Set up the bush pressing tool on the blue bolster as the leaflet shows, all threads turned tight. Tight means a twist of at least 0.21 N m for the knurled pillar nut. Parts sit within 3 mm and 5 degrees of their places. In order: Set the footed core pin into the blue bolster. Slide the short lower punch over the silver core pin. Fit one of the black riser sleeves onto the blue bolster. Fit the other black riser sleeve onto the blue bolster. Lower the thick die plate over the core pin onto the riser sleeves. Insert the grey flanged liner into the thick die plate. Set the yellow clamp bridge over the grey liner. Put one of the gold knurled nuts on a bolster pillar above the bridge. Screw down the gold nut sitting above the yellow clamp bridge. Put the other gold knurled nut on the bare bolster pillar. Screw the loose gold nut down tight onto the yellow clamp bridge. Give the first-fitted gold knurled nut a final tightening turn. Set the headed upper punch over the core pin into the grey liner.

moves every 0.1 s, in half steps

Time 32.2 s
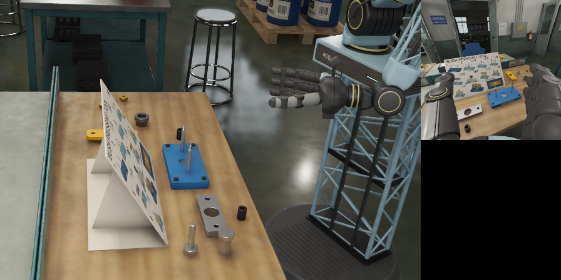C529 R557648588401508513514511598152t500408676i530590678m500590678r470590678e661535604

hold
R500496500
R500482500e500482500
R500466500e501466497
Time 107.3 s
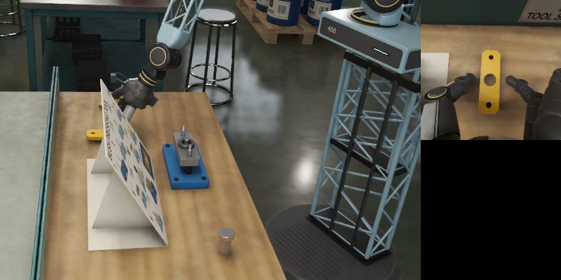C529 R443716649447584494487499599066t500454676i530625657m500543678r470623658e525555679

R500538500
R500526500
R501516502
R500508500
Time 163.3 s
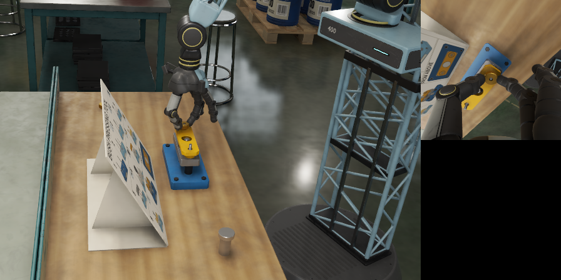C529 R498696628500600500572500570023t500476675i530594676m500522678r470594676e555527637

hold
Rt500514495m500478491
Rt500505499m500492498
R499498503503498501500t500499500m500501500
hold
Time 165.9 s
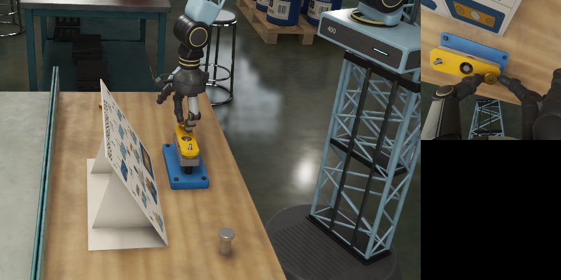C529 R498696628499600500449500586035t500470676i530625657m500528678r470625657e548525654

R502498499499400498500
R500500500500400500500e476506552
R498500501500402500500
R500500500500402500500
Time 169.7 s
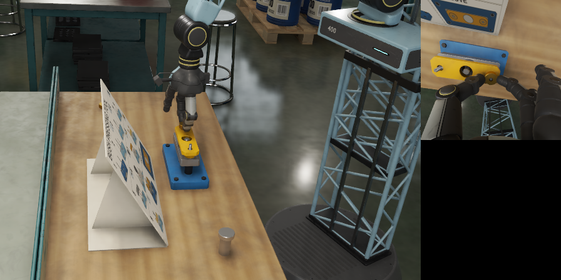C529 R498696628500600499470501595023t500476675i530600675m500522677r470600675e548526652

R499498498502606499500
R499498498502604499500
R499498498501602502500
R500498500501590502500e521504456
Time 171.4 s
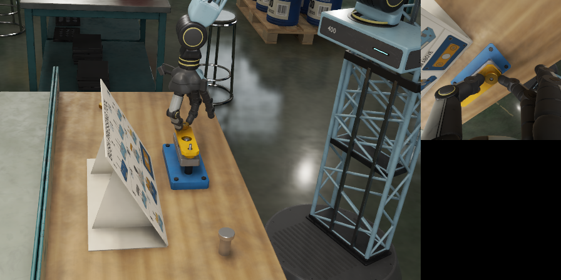C529 R498696628500600500551500586029t500474675i530599675m500526678r470599675e554526639

R501500502500398500500t500497500m500502500e476494555
R500500500498390501500i500510494r500510494
R500498500498390501500t500499501i500514491r500515491
R500498500499390498500t500499501i500515490r500515490
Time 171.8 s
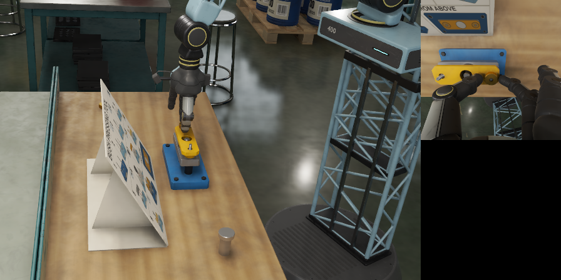C529 R498696628499600500476500597034t500471675i530607670m500528678r470608670e549525650

R500500500499394498500i500514490r500512491
R499500503500420500500t500499500i500512491
R501500502500448500500i500508493r500507494
R502500499500470500500i500504496
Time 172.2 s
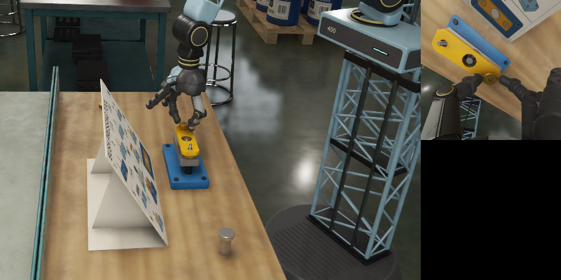C529 R498696628500600500425500566035t500470676i530622659m500528678r470615665e546526658

R500500500500482500500i500503497
R498500501500492500500i500503497
hold
hold
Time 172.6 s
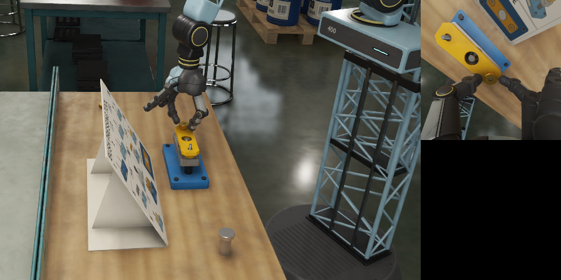C529 R498696628500600500420500560035t500469676i530620661m500528678r470616665e545526659

Ri500503497
hold
Ri500503497
Ri500503497
Ri500503497
Ri500507494
hold
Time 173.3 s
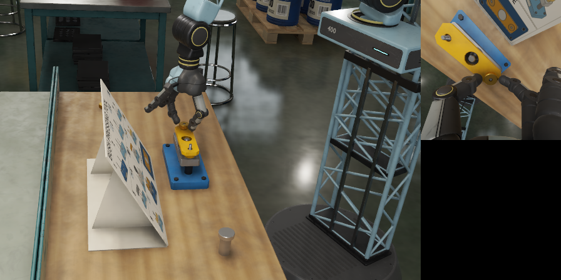C529 R498696628500600500420500560035t500469676i530618663m500528678r470616665e545526659

Rt500501500m500499500r500509492
R501500502t500505500m500496500
hold
R501500502m500496500
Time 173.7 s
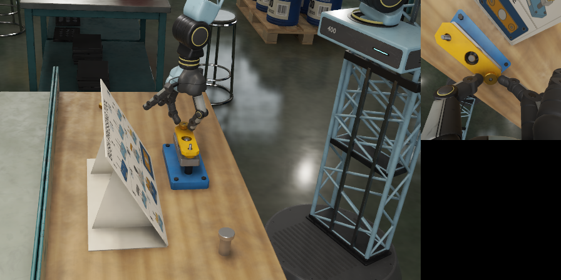C529 R498696628500600500420500560029t500472676i530625657m500525678r470620661e545526659

R501500502500504500500t500504500m500496500
R501502502500512500500t500502499m500497499
R500502500500526500500t500509497i500497503m500486495r500501499e501500497
R500500500500554500500t500516494i500493506m500476490r500498502
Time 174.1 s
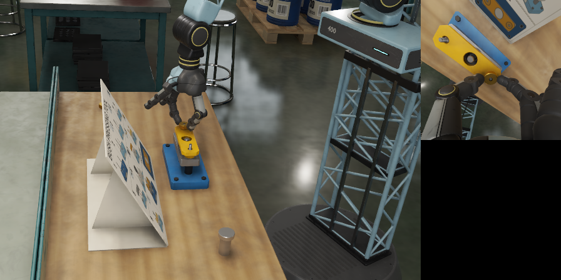C529 R498696628500600500426500567026t500474675i530624657m500523677r470620661e545526658

R500500500500580500500t500518493i500491508m500473488r500494505
R500500500500592500500t500519493i500492506m500474489r500493505
R500500500500594500500i500492506r500493505
R500500500500594500500i500493505r500494504
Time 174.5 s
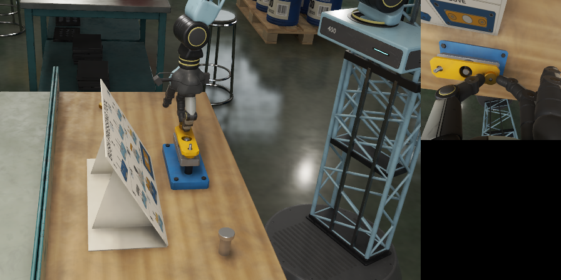C529 R498696628500600500471500596023t500476675i530613666m500522677r470613667e549526651

R500500500500594500500r500493504
R500502500502594499500
R501502502502592499500i500501499r500493504e520506454
R500504500503582501500r500493504
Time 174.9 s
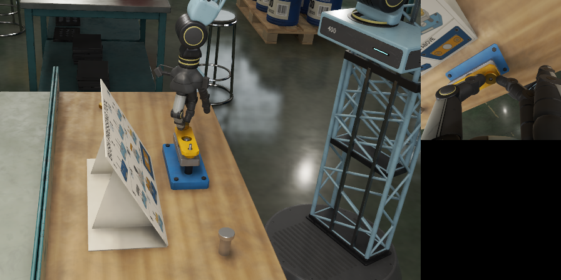C529 R498695628500600500545501589021t500477675i530605672m500521677r470605672e553526642

R502506499503568501500t500514495m500477491r500494503
R505508497502540499500t500507498i500505496m500484494r500497501
R502512495500516500500t500501500i500508495m500491497
Ri500509494m500490497r500503498
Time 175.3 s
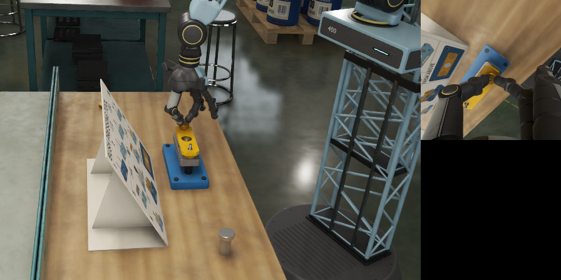C529 R498695629499600500571500570009t500484672i530603673m500516675r470599674e556526637

Rt500502500m500488496
R499500498500500500500t500503500m500487496
hold
R499502498t500504498i500503498m500485494
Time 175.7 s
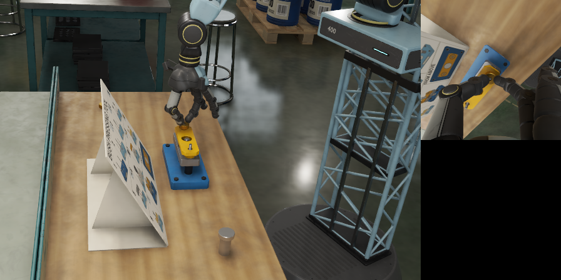C529 R498694629499600500573500569008t500485672i530609670m500516675r470602673e557526636

Rt500505498m500484493r500499501
R500500500500500500500t500506498i500502499m500483493r500498501
Rt500507497m500482492r500497502
Ri500499501m500482492r500496502
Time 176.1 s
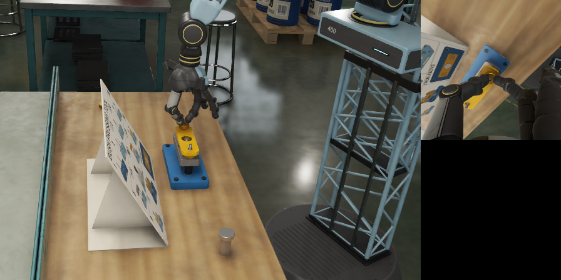C529 R498694629499600500573500568008t500484673i530611669m500515676r470601673e557526636

Rt500508496i500498501m500481491r500496502
R500500500500500500500
Rr500497501
hold
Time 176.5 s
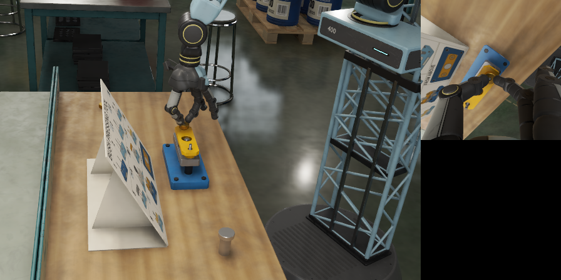C529 R498694629499600500573501568008t500484673i530604673m500515676r470596676e557526636

Rm500481491
Ri500504497
R499504498500498500500t500507497i500506496m500483492r500502499
R500510496500496500500t500497500i500514490m500496497r500513494
R499514494500494500500t500486503i500519486m500511502r500522487
Rt500481504i500517487m500518503r500519488
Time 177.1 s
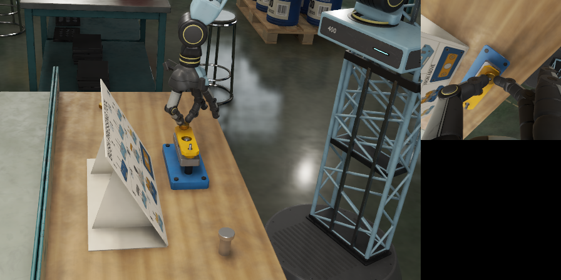C529 R498695629499600500573501569009t500484672i530611668m500516674r470607670e556526636

R500510496t500477505i500512490m500520504r500516489
R502506499t500479503i500509493m500515502r500511491
R501494502500482500500t500492501i500505496m500505501r500507494
R503492501500446500500t500499500i500504496m500499500
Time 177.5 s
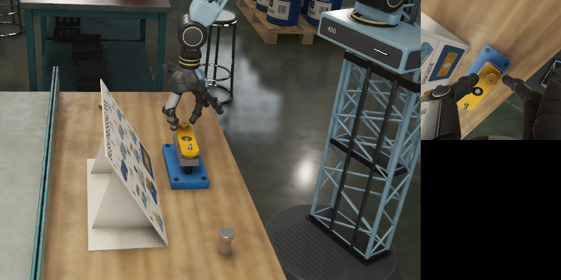C529 R498695628499600500569501573051t500461676i530623659m500536678r470623658e556526637

R500498500500416500500t500503500m500498500
R500500500500406500500
R498500501500406500500
R500498500500406500500e478496551
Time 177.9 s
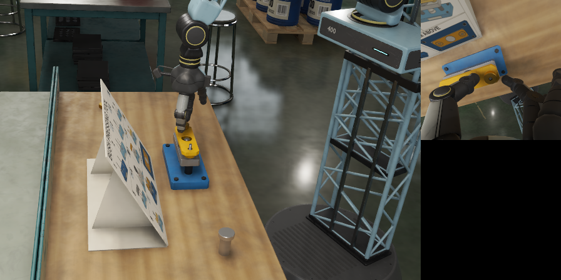C529 R498695628499600500520500598047t500463676i530624657m500534678r470624657e552525645

R500500500500408500500
R501500502500408500500
R500492500499424498500
R500474500499460498500
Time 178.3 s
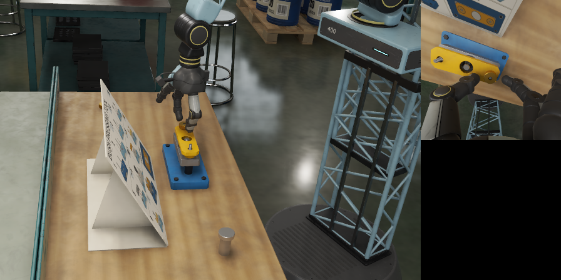C529 R498695628499600500450500586047t500464676i530624657m500534678r470624657e548525654

R489466513500486500500
R468472536500490500500
R445490558500486500500
R429506574499482498500e460522573
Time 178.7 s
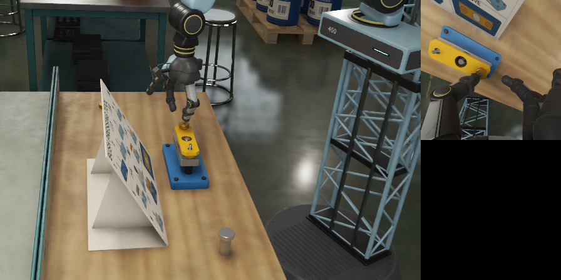C529 R494689633499600500441500581047t500464676i530624657m500534678r470624657e548522661

R425518579499478498500e453534576
R423520580500476500500e454538574
R425520579499476503500
R425520579499476503500
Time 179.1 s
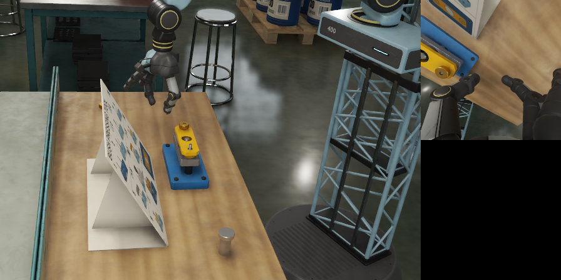C529 R476693651500600500427500569047t500464676i530624657m500534678r470624657e538530676

R426520580500476500500
R423518580500476500500
R425518579500478500500
R427518579501478502500
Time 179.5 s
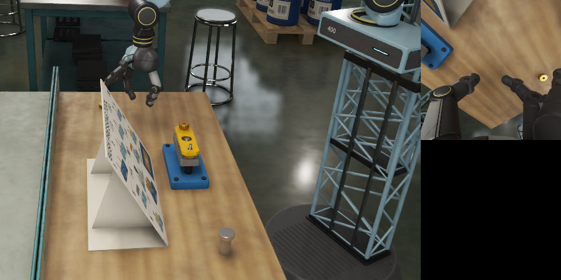C529 R460697667500600499416501555047t500464676i530624657m500534678r470624657e531540690

R425520579501476502500e474556565
R424520577499476503500
R424520581499476503500
R426518580501476502500
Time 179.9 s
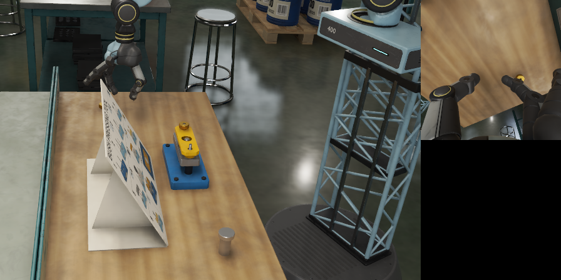C529 R444701684500600499408500539047t500464676i530624657m500534678r470624657e525553703

R427520578501478502500
R427522578501478502500
R438536569501480502500
R457558547501486502500
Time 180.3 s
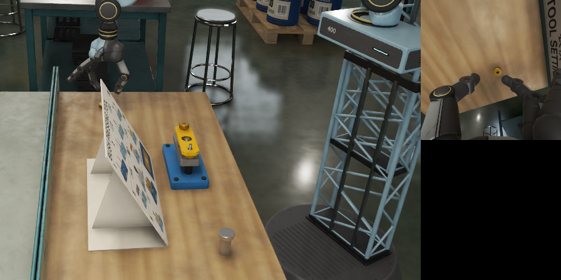C529 R430705698500600500403500525047t500464676i530624657m500534678r470624657e521569711

R476568523
R490552506
R499530498
R501514497
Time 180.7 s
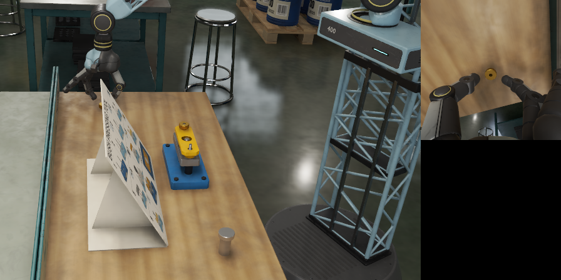C529 R425717703500600500402500521047t500464676i530624657m500534678r470624657e519580712

R502510499
hold
hold
hold
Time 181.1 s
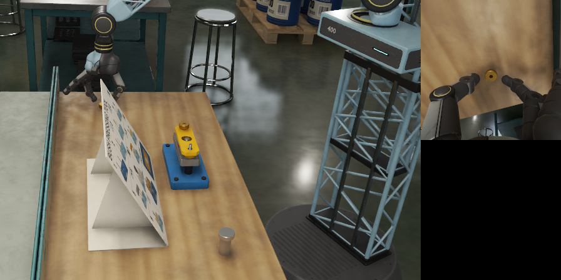C529 R426719703499600500402499521047t500464676i530624657m500534678r470624657e519581712

hold
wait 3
R501498497
hold
hold
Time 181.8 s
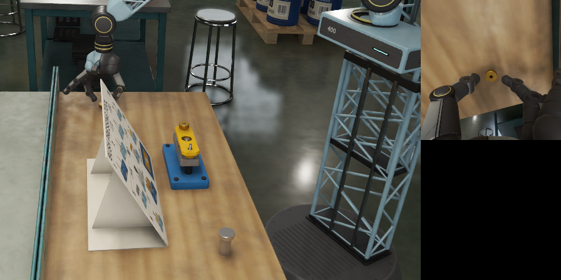C529 R426718702499600500402499521047t500464676i530624657m500534678r470624657e519581711

hold
R499512503499500498500e501516511
R498520505
R498524505499502498500
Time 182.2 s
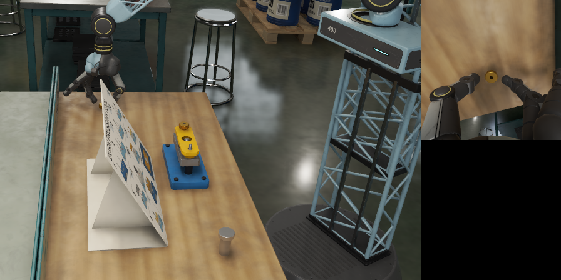C529 R425721703500600500402500521047t500464676i530624657m500534678r470624657e519584713

R498518501
R501512497
R500504500
hold
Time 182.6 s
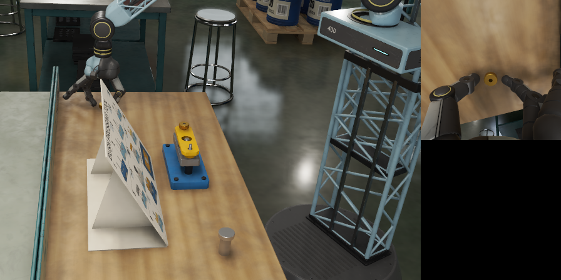C529 R425723703501600500402501522047t500464676i530624657m500534678r470624657e518586712

hold
R500500500
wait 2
Rt500504500m500496500
Rt500506500m500494500
Rt500506500m500494500
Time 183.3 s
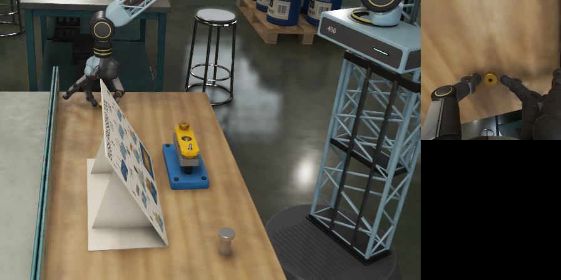C529 R425723703500600500402501522039t500468676i530624657m500530678r470624657e518586712

Rt500506500m500494500
Rt500506500m500494500
Rt500506500m500494500
Rt500506500m500494500
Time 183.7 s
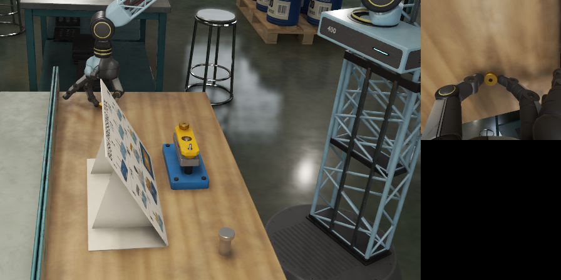C529 R425723703500600500402501522027t500473676i530624657m500524679r470624657e518586712

Rt500501499m500498499
Rt500506498i500498502m500491497r500498502
Rt500510496i500493505m500483494r500494505
Rt500514495i500493506m500478492r500493506
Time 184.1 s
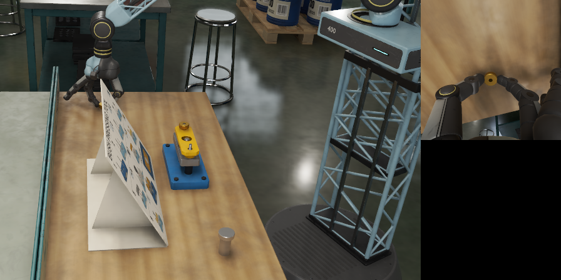C529 R425723703500600500402501522024t500475676i530620660m500522678r470621660e518586712

Ri500492506r500492506
R500490500500498500500t500514495i500492506r500492506
R500470500500496500500i500492506r500492506
R514454488500492500500i500492505r500492505
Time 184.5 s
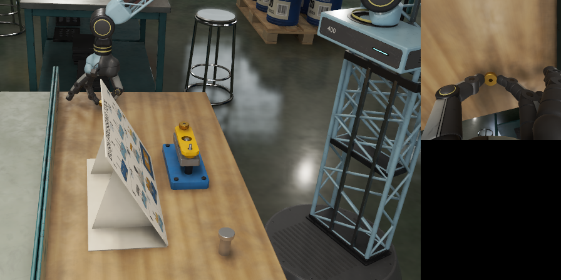C529 R425720703500600500402500520023t500475676i530611667m500522678r470611667e518584713

R540446469500488500500i500492505m500479492r500492505
R565450448500482500500i500492505r500492505
R577454437500480500500i500492505r500492505
R582462429499480498500i500491504r500492504
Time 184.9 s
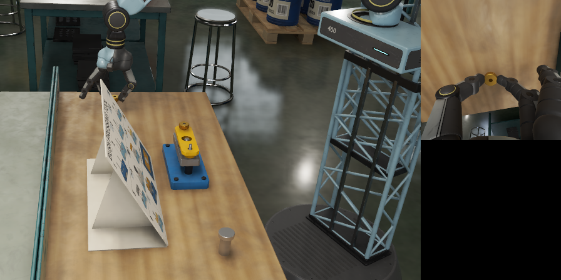C529 R439710692499600500400499508023t500475676i530601673m500522678r470602673e522565711

R581464427499480498500e522422478
R577464425499480498500i500495502r500495502e523428476
R576462423499480498500e523434471
R574462420501478497500e524438466
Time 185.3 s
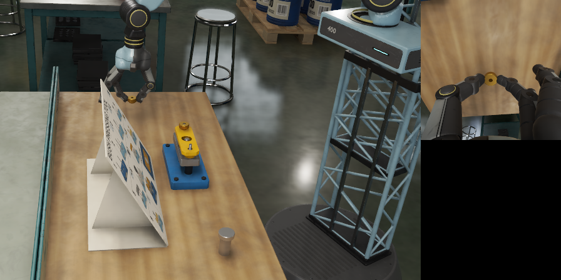C529 R455703677500600500400500493023t500475676i530595676m500522678r470596676e527549705

R573462418501478497500e525442463
R571462417499480498500e524446461
R567462419499480498500e525448459
R565464416499480498500e525454459
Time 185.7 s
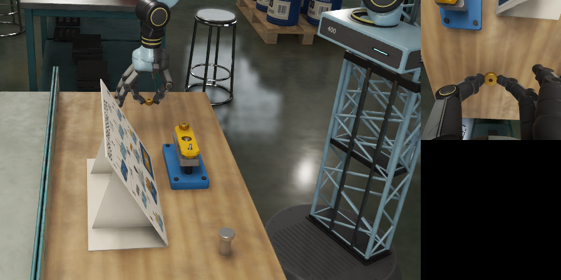C529 R470695660500600500403500478023t500475676i530595676m500522678r470596676e533537697

R563464412502480499500e524458457
R562462410502480499500e524462457
R559460408499480498500e526462456
R555462410499478498500e524468457
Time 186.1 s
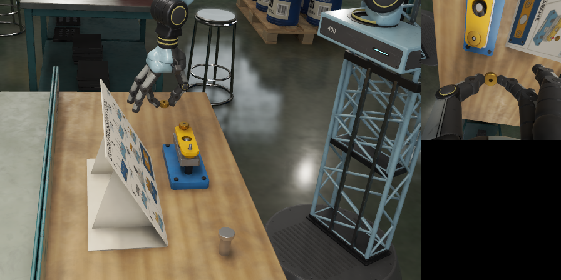C529 R481688643500600500406500466023t500475675i530595676m500522678r470596676e538528687

R554464408499478498500e524472457
R553464406499480498500e523476455
R550464406500480500500e521478456
R545462404500480500500
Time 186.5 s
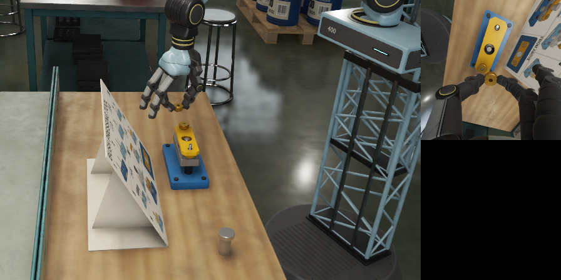C529 R494679621500600500414500450023t500475675i530595676m500522678r470596676e544522677

R544464402499480498500
R542474403499480498500
R540492404500480500500
R530526426500480500500
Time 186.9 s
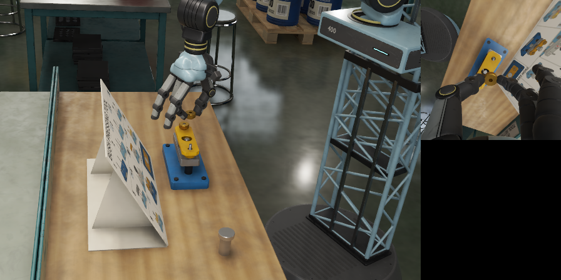C529 R503676602500600500422500438023t500475675i530595676m500522678r470596676e547521667

R516566459500480500500e472550465
R503580489500484500500
R498562501
R500534500498496501500
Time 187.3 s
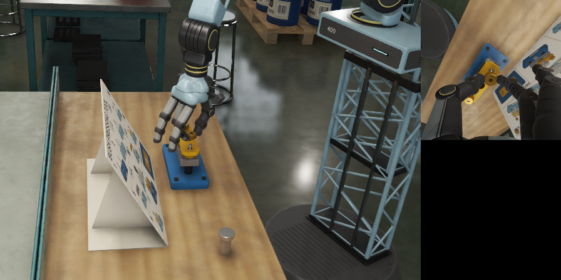C529 R504690598501600500428501431023t500475675i530595676m500522678r470596676e542530661

R503518501
hold
R498502501
hold
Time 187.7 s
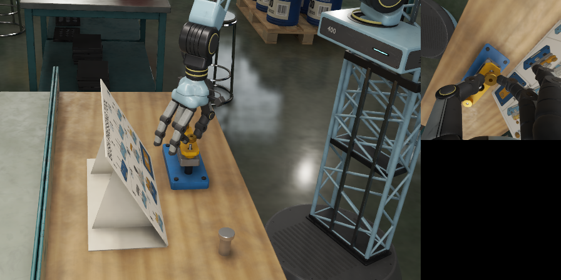C529 R504691598500600500428500430023t500475675i530595676m500522678r470596676e541532660

hold
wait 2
R500502500
R500506500
R500510500499500498500
